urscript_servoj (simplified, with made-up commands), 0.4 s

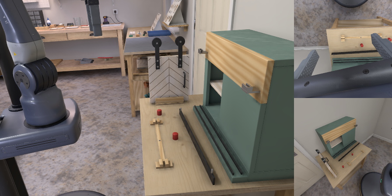R joints 41 -5 86 0 98 -41, 266 -183 488, 0 0 -100, 0 100 0, 110. Torso joints 516. Base. Camera 208 -842 561, 26 88 -41, 95 -31 -5
servoj([0.7204, -0.0800, 1.5069, 0.0003, 1.7137, -0.7197])
rq_move(0)
set_torso([0.516])
set_base([0.000, 0.000, 0.0000])

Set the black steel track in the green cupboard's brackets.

servoj([0.7210, -0.0820, 1.5084, -0.0001, 1.7147, -0.7209])
set_base([0.076, -0.010, 0.0012])
